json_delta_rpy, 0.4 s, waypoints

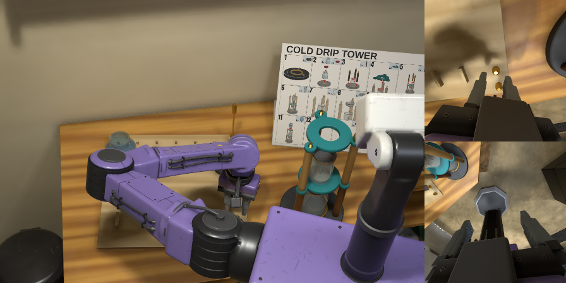R 342 -109 409, 0 0 -100, 0 -100 0, 94. L 420 282 71, 0 1 -100, -5 -100 -1, 34. Base. Camera -529 100 1377, 65 17 -74, 28 -96 2

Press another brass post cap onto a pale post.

{"right": {"position": {"x": 0.0, "y": -0.1, "z": 0.0}}, "left": {"position": {"x": -0.8, "y": -2.6, "z": -47.4}, "rotation": {"roll": -0.3, "pitch": -0.4, "yaw": 0.0}}}
